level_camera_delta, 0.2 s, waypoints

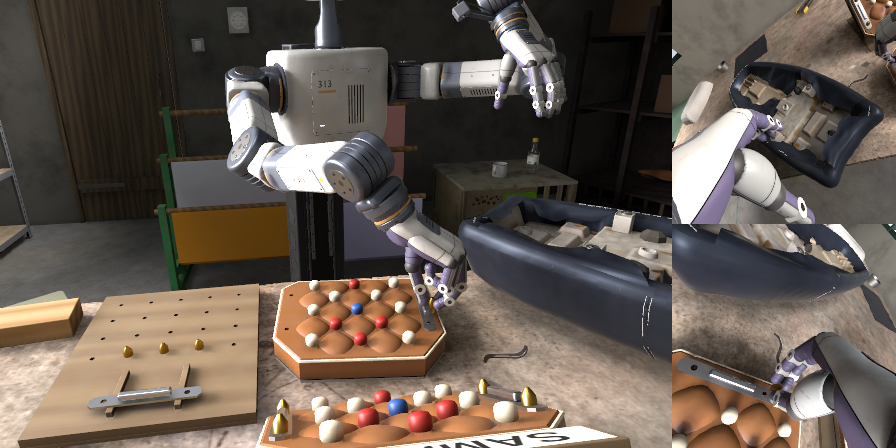R 132 351 602, 0 100 0, 99 0 -17, 5, tips 15 35 125, 24 56 125, 7 55 126, -10 41 60, -21 40 54. L 343 125 912, 0 100 0, -38 0 92, 96, tips 15 12 123, 21 -106 124, 4 -106 125, -13 -107 122, -28 -104 102. Base. Camera 436, -1 36 93, 100 2 0

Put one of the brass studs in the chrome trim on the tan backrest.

R498505500500500500495t501507498i499498499m500496498r500500500l500500500 L501500500
